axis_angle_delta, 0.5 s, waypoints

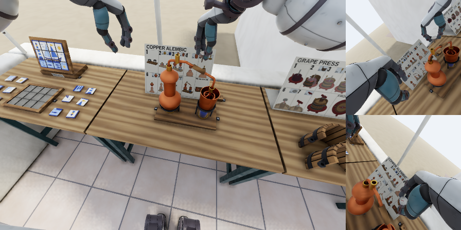R 709 -74 360, 1 0 -100, 94 35 0, 24, tips 22 34 153, 34 78 155, 9 79 155. L 649 239 405, -1 1 -100, -90 43 1, 29, tips 21 -33 153, 34 -83 155, 9 -83 155. Base. Head 5 55. Camera 201 6 622, 58 5 -82, 9 -100 0

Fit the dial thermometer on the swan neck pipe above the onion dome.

right position: -4.0 8.5 7.3; rotation: -0.23 0.95 0.22 0.2; gripper: 1.0; thumb: 0.1 1.7 -0.4; index: -0.1 -0.8 -0.2; middle: 0.0 -0.9 -0.3
left position: 0.0 0.0 -0.1; gripper: 3.0; thumb: 0.0 0.0 0.0; index: 0.0 0.0 0.0; middle: 0.0 0.0 -0.1
base: 0.0 0.0 0.0
